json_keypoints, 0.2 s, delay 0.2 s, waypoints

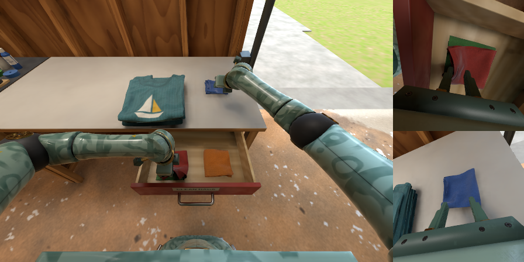R 790 -125 886, 73 15 -66, 9 -99 -13, 49. L 408 104 757, 12 -2 -99, 99 0 12, 27. Base. Head 0 52. Camera 171 0 1297, 62 0 -78, 0 -100 0
{"right": {"points": [702.7, -143.3, 965.9, 787.4, -90.6, 890.8, 793.5, -158.9, 881.7]}, "left": {"points": [393.3, 106.3, 876.6, 431.0, 104.5, 760.3, 384.5, 104.4, 754.6]}, "base": [0.0, 0.0, 0.000], "head": [-0.001, 0.900]}

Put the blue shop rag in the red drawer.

{"right": {"points": [702.6, -143.6, 965.9, 786.9, -90.8, 890.4, 793.1, -159.1, 881.3]}, "left": {"points": [380.7, 105.3, 882.2, 413.1, 104.4, 763.9, 362.4, 104.5, 761.0]}, "base": [0.0, -0.4, 0.000], "head": [-0.001, 0.888]}
